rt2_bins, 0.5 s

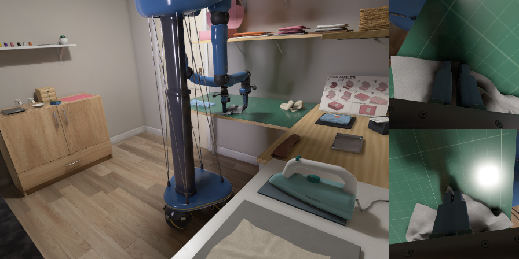R 413 -222 897, 6 0 -100, -100 0 -6, 2. L 372 -48 815, -3 -1 -100, 89 46 -3, 14. Base. Camera -1202 -1094 1380, 70 62 -36, 65 -76 -6

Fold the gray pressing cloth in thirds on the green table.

0 128 128 128 128 128 128 241 124 126 128 128 129 128 244 128 128 128
